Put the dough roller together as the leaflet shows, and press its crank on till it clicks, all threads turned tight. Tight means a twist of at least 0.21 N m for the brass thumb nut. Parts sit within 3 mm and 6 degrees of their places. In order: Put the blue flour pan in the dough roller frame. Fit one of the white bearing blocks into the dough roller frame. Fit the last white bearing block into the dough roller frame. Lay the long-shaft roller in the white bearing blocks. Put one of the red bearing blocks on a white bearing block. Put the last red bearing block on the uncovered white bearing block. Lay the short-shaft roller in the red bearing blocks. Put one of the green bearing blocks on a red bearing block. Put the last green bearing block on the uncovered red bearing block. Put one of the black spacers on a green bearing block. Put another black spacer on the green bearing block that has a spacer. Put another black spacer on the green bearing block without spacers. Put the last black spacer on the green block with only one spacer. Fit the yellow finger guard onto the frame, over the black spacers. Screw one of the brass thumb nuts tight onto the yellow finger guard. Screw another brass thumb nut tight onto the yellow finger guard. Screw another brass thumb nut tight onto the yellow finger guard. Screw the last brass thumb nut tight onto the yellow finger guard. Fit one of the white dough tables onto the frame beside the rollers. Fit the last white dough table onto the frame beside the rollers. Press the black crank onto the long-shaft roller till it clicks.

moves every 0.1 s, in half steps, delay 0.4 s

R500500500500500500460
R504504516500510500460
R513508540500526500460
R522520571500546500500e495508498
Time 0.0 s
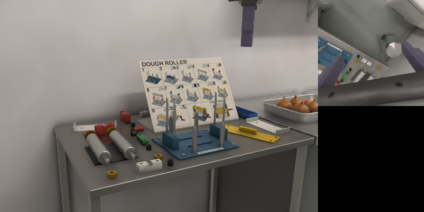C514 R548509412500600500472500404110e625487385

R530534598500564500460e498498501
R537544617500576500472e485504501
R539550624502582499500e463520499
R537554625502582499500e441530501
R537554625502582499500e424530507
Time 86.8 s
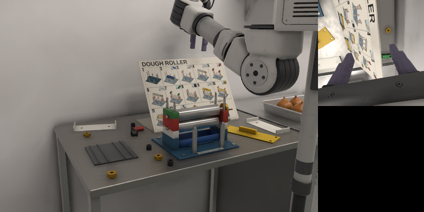C514 R545524590492599506449491585060e524487503

R609542558506556534500e607522537
R593558566504562541500e607536535
R560578576502564546500e597550530
R527592580501562549500e578558527
R486606573498554546500
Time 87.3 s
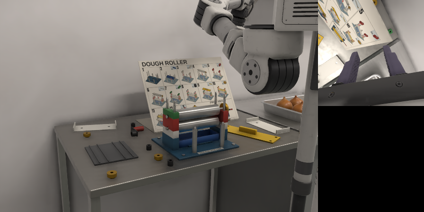C514 R578530600477595520490477597046e545489513

R459614562496544540500
R438618546497532531500
R433618531498524524500e472552510
R435610515499514515500
R450598503499508509500
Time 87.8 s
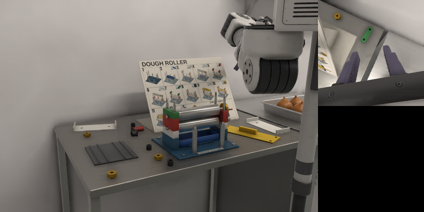C514 R591550618457582538549486586046e568502520

R465574498500504504500
R479552495
R488526496
hold
R500500500
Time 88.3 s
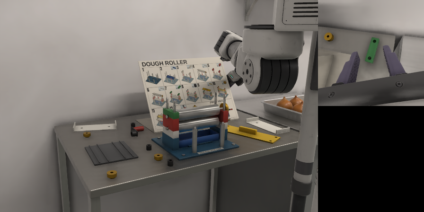C514 R577579625449574545566500575046e562516522

hold
R500504500
R500526500
R500548500500502500500e507522502
R500554500
R500542500
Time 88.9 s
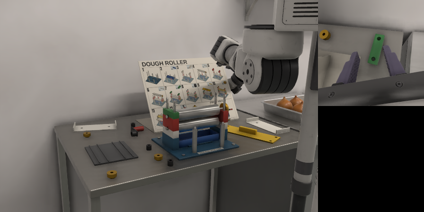C514 R574586624449573546567500574046e559520523

R499526498
R500510500
hold
hold
R500500500500500500460
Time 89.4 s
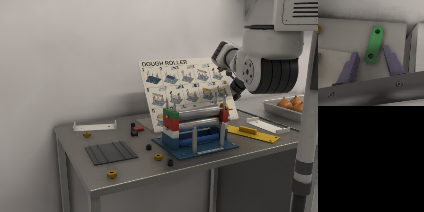C514 R574596624450573546568500574046e561525523

R500500500500500500460
R500500500500500500460
hold
R500500500500500500466
hold
hold
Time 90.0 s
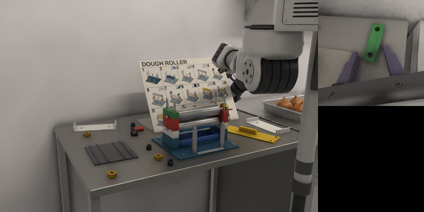C514 R574597624450573546568500574042e561526523

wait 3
R500496500
R504478500
R515456501501498497500
R538442488500490489500
R562436471501478480500e517462500
R576434446502466470500e511452500
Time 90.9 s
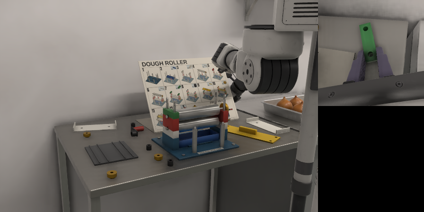C514 R574597624450573546568500574021e561526523

R580432423501454461500e493446494
R570434408499444458500e478450491
R561438399497436456500e471454490
R546442394495432457500
R533446394492430460500
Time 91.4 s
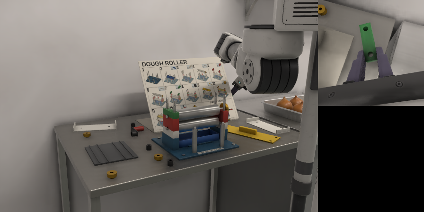C514 R587581617455581538552489585021e563517523

R519450395488428466500
R508452395484426469500e443476483
R496454397483424472500e435478479
R486456399480424475500e429482475
R474460401476424481500e425488470
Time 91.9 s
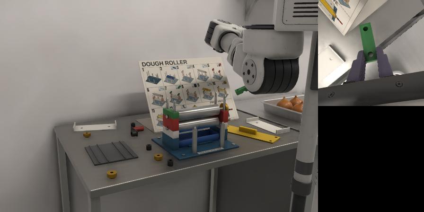C514 R601565590473595515491482598021e553505520

R466462402473424484500e424488466
R455464401471426490500e419490460
R443466404468426493500e414492451
R432468408463428497500e413492443
R423472411460428500500e412492434
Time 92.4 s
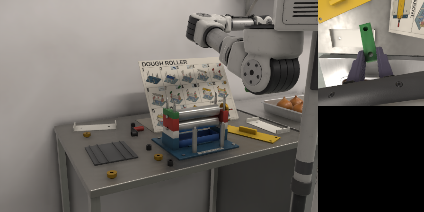C514 R598554564493599487429504571021e536500514

R410478412459430504500e413490426
R402482414456434508500e416492416
R396492421457440510500e426494416
R397502434459448511500e437498421
R409514448466458511500e450504433
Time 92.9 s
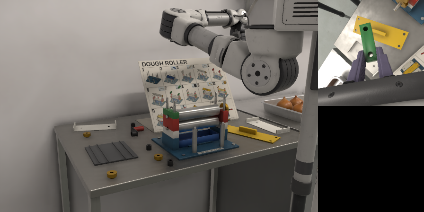C514 R582545539514591461402519509021e514497500

R424526462474470510500e465508451
R451534476483482506500
R472532487491492503500
R488522496
hold
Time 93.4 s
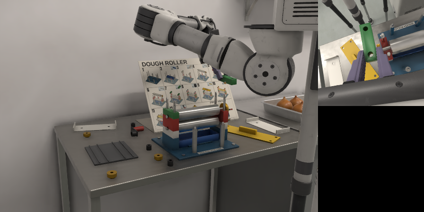C514 R557545522530576442409505460021e495496479

hold
hold
R501506497498502501500
R501514497497504503500
R501518497
R502518499
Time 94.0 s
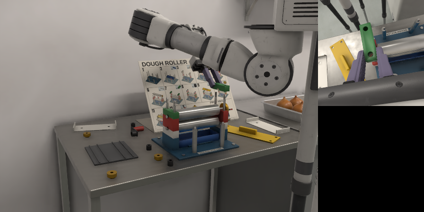C514 R552551519531573439411500454021e492499475

R500520500
R500522500
R500524500
R500522500
R500514500
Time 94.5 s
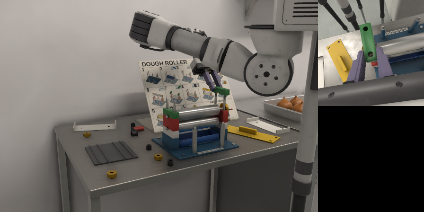C514 R552555519529573438410498456021e492500477

hold
hold
R498508501e503494501
R496504501500500500500
hold
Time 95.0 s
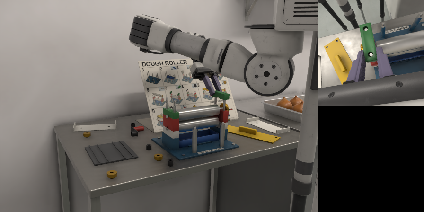C514 R552558519529573438410498456021e492503478

R497502499
R500498496
R503498497
hold
R504500500
hold
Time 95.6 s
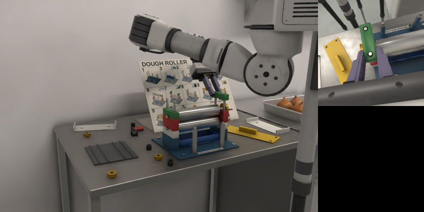C514 R552559519529572438410498456021e492502477

R503500501
R501500502
R499500503
R499502503
R500506500
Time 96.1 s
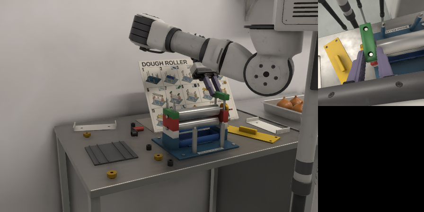C514 R552559519529573438410498456021e492502478

hold
hold
hold
R499524498500498500500
R499544498
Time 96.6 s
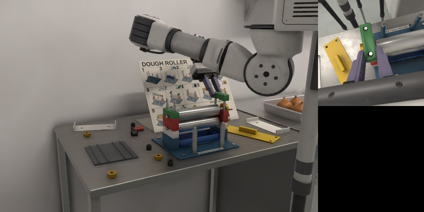C514 R552559519529572437410498456021e492503478

R500546500
R501534502
R500518500
R500506500
R500502500501500502500
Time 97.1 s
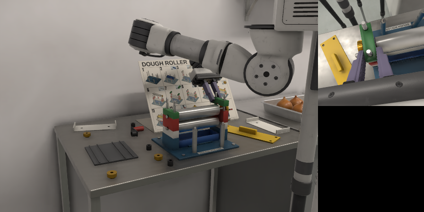C514 R552565519530572438410498455021e491505478

hold
R500502500500500500513
hold
hold
hold
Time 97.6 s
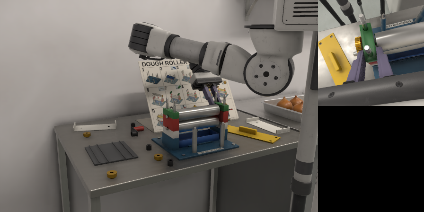C514 R552568519529573438410498455021e491508479

hold
hold
R500494500
R500468500e503478497
R500438500e505460492
R497418497503500501500e504448482
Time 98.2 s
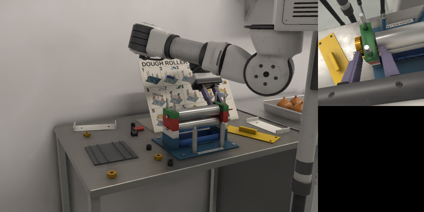C514 R552568519530572438410498455034e491508479

R488412492508500504500
R462422484521500509500
R437440480533500515500
R415466484541500519500
R402486495544500522500e468494403
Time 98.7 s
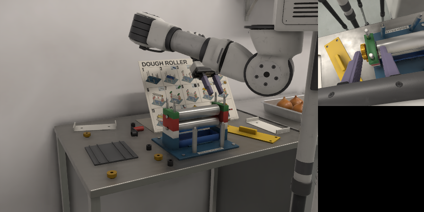C514 R552555518529574439411498455034e492501477

R393502510545500524500e469514411
R388512524547500523500e475516415
R383520537547500523500e482514423
R380524544547500523500e485522431
R375530555545500524500e486532444
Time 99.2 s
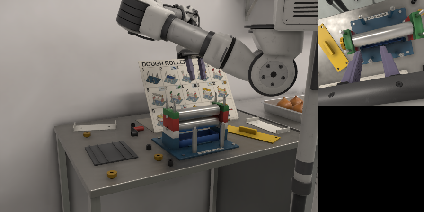C514 R532544515516593467411499455034e487491455

R375534565544500522500e486538456
R381538570542500521500e487542471
R391540570537500518500e487546483
R412542562531500514500e490546495
R432542553524500513500
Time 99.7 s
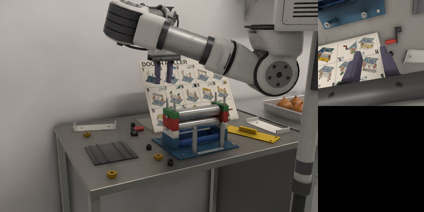C514 R501550526495600508411499455034e481497436

R458540537516500509500
R481536524510500505500
R496522512
hold
hold
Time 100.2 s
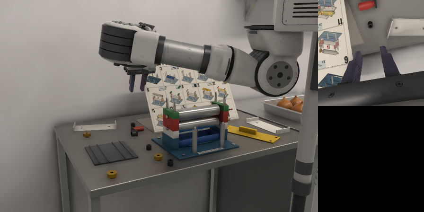C514 R477560542482592535411500455034e478508432

hold
R513500506
R524500513
R529500515
R526500514
R524500513
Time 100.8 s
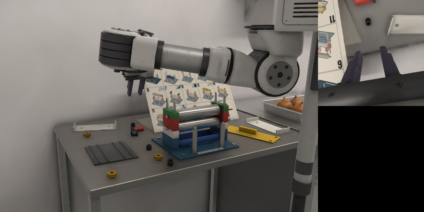C514 R476564544481591537411500455034e478512432

R524500513e502490518
R526500512
R526500512
R523502511
R519500510
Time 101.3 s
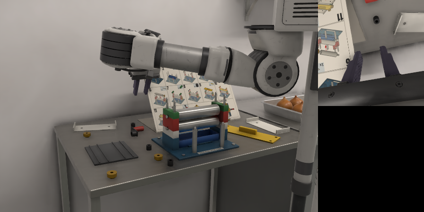C514 R482564547481591537411500454034e478511437

R503500503
R487500494
R484500491
hold
hold
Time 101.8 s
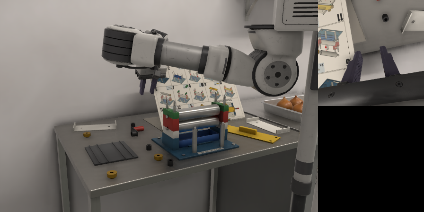C514 R488564550481591537411500454034e478510441

hold
R484500504504488488500
R467502510510476475500
R453504517513462459500e495540491
R447508524515452448500e496546500
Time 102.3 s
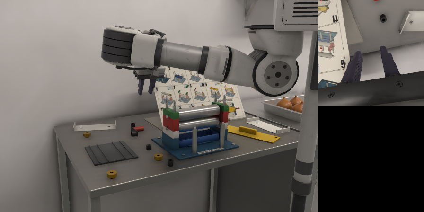C514 R486564549481591537411500455034e478510439

R451510529514444439500
R461514532510442435500
R470516534506444434500
R479518535501446434500e505544530
R489520538498446432500
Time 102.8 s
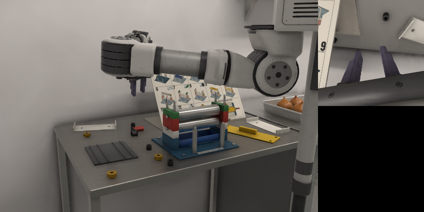C514 R477565552495591542429527435034e477518438

R496522542494448432500
R506526545490450431500
R515526548487454430500e515536548
R531530555484456429500
R544534563481458430500
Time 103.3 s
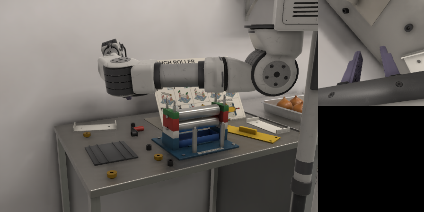C514 R470569561525582551495553416034e478531445

R564540570479466437500
R579540575483474449500
R586534571488484468500e529526549
R582528561494492485500e523516539
R572520550e517508530
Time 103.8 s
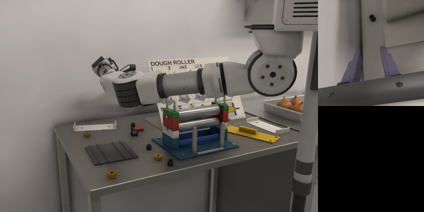C514 R476577575550565557558524422034e483542459

R562516541
R548508531
R538506522
R519502512
hold
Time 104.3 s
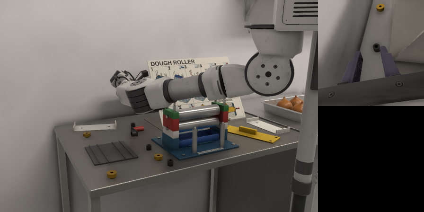C514 R496585592559556559571499430034e490549472

hold
R501524497
R501546497
R502552499
R500540500
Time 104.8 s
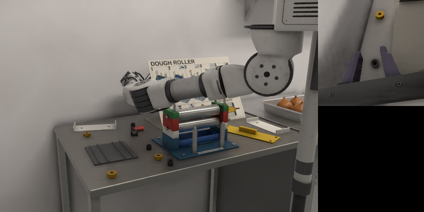C514 R504586597559556559571500430034e492550476

R500524500
hold
hold
hold
R500500500500500500466
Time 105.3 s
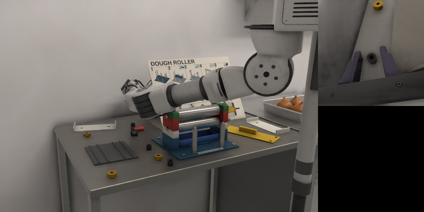C514 R505595597559556559571500429034e494555476

hold
hold
hold
hold
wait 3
R495486498
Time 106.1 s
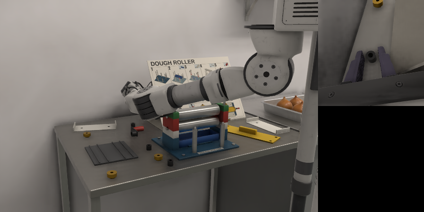C514 R505597597559556559571500430020e494555476

R489462493
R474444486e480468486
R458438477e477464485
R444436469e478464480
R438436465
R439430463500502500500
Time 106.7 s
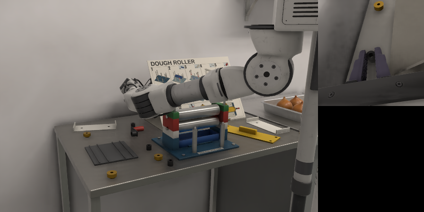C514 R503592596558556559571500430016e493554476

R441424462500504500500
R445414454500504500500
R451400441500506500500e476446468
R462396425500510500500
R471406404498512501500
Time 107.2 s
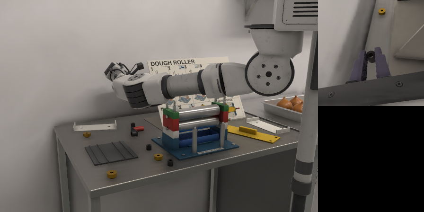C514 R488574588559556558570500429016e488545470

R488428387498514501500
R511448372500516500500e474492395
R532466367499516498500e481506384
R546482364499516498500e490520380
R555496367499516498500e501530380
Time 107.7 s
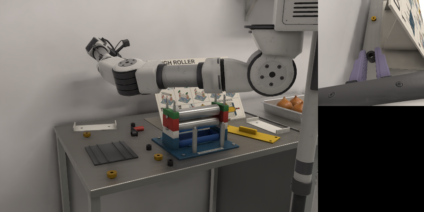C514 R477550568562557554565500424016e481533460

R563504370499514498500e510534381
R568510373499512498500e517532385
R571514374499512498500
R569518381501512497500
R565520393501510497500
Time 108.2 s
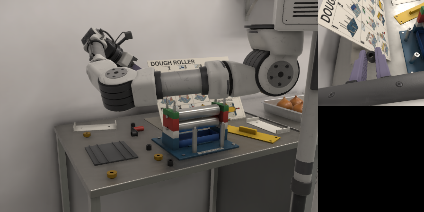C514 R488543534569557545555500416016e477535430

R552520417499508498500
R538518441e527520447
R524514466500504500500e518510468
hold
hold
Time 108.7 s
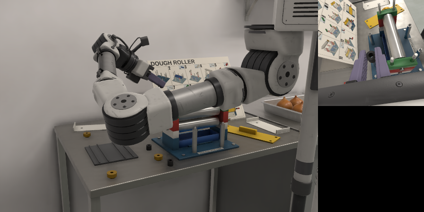C514 R505547504573556540548500412016e485545402

hold
hold
R500508500
R500518500
R500522500
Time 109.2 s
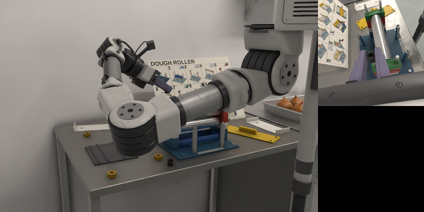C514 R509549497574556538546500411016e489548394

R500522500
R500520500
R500522500
R500524500
R500524500
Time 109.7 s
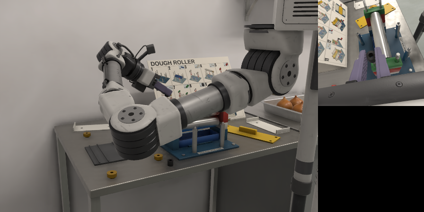C514 R509553497574556538546500411016e489550394

R500514500
hold
hold
R500516500
R500528500
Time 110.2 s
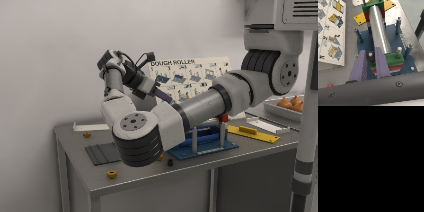C514 R509559497574556538546500411016e491553393

R500522500
R500508500
hold
hold
R500500500500500500515
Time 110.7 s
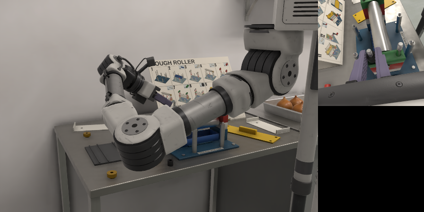C514 R509562497574556538546500411016e492555393

hold
hold
hold
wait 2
R500488500
R497466499503502501500
